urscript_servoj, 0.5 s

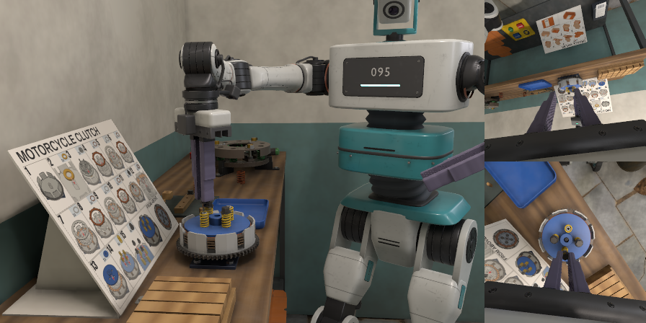R joints 90 13 -78 47 -98 99 -135, 616 -150 957, 0 0 -100, 22 98 -1, 13. L joints 4 47 16 121 101 -82 -41, 415 215 997, 33 -80 -50, 92 38 0, 40. Torso joints 342. Base. Camera 1229 463 1196, -75 -63 -20, -64 77 -2
servoj([1.5765, 0.2306, -1.3654, 0.8128, -1.7131, 1.7289, -2.3526]) # right
rq_move(230) # right
servoj([0.0738, 0.8145, 0.2835, 2.1099, 1.7559, -1.4368, -0.7076]) # left
rq_move(175) # left
set_torso([0.342])
set_base([0.000, 0.000, 0.0000])

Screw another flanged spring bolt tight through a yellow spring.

servoj([1.5568, 0.2386, -1.3704, 0.8268, -1.7189, 1.7102, -2.3455]) # right
rq_move(255) # right
set_base([0.000, 0.000, 0.0003])
